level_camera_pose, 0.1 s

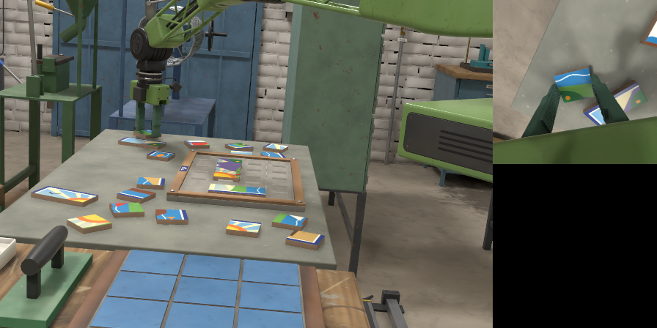R -240 390 1875, 0 100 0, 74 0 -67, 54. Base. Camera 391, 2 24 97, 100 -8 0
R440598719500600500574500433054 B500500500

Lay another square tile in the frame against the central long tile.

R441592718500600500574500432043
